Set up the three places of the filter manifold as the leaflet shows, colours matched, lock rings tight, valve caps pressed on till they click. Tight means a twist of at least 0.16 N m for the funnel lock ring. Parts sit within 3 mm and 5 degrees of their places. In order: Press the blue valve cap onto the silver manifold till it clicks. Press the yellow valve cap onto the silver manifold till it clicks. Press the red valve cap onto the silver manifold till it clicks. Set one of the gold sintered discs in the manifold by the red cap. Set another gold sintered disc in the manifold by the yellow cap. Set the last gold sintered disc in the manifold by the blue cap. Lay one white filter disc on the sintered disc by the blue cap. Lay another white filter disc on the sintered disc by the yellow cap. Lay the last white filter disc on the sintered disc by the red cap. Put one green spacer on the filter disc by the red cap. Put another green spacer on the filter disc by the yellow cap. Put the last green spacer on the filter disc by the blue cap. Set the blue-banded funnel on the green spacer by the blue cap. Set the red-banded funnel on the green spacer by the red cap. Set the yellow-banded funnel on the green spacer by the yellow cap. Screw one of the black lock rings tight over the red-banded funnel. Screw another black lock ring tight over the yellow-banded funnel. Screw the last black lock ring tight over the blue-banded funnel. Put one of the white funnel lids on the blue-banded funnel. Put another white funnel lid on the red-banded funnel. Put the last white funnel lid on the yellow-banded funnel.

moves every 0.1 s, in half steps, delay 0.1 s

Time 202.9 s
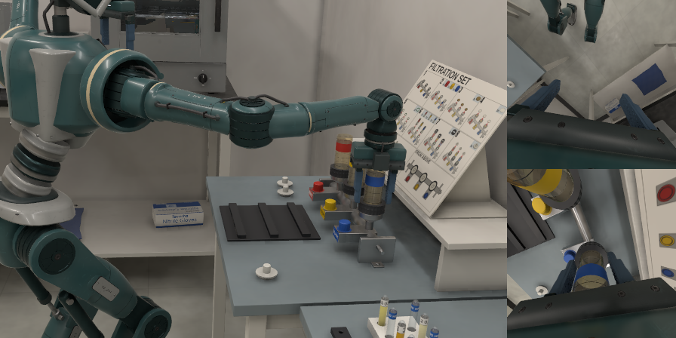C519 R572626571499600501598501481058e503577542 L406568699500600500428500569110e336530721

R500500500500612500500
R500500500500612500500
R500500500500610500500
R500500500500612500500e501496498
R500500500500612500500
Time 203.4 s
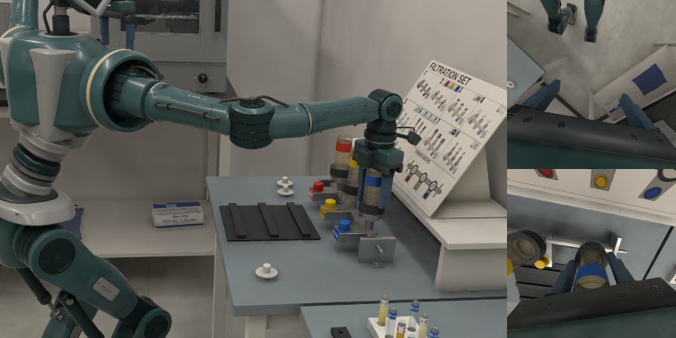C519 R572626571499600501534501406058e503577542 L406568699500600500428500569110e336530721

R500500500500612500500
R500500500500612500500
R500500500500612500500
R500500500500612500500
R500500500500610500500
